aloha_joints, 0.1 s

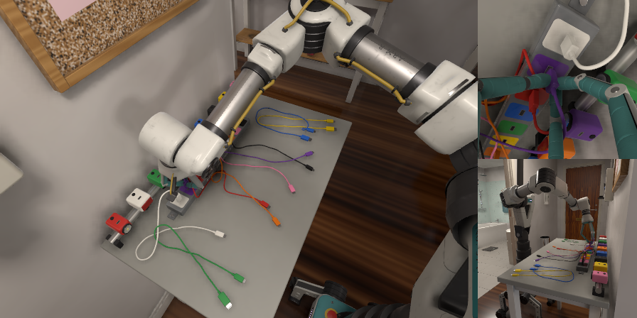R joints 110 24 -115 108 81 -78 87, 635 -75 55, 25 -20 -95, 97 -1 25, 1, tips 0 -14 196, 1 0 200, -5 0 200. Torso joints 276. Base. Camera 277 201 681, 32 -53 -79, -88 -47 -4
[1.926, 0.419, -2.005, 1.886, 1.410, -1.359, 1.510, 0.00, 0.000, -0.014, 0.196, 0.001, 0.000, 0.200, -0.005, 0.000, 0.200, 0.276, 0.000, 0.000, 0.000]

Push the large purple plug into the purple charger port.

[1.905, 0.416, -2.016, 1.891, 1.391, -1.346, 1.526, 0.45, 0.000, 0.020, 0.180, -0.052, -0.030, 0.158, 0.048, -0.028, 0.160, 0.276, 0.000, 0.000, 0.000]
